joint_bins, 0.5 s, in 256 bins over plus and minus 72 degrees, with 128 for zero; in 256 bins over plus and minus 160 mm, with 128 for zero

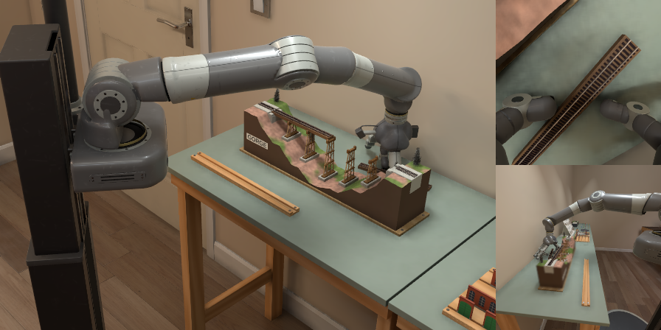R joints 3 79 44 53 -66 72 -73, 764 201 7, 0 6 -100, 8 99 6, 45, tips 0 -35 158, 30 124 157, 0 33 160, -30 123 159. Torso joints 883. Base. Camera 170 -1390 1048, 11 84 -52, 99 -12 1

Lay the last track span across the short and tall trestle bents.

128 128 128 128 128 128 128 57 128 133 128 128 128 128 128 122 128 128 128 128 128 128 128 128
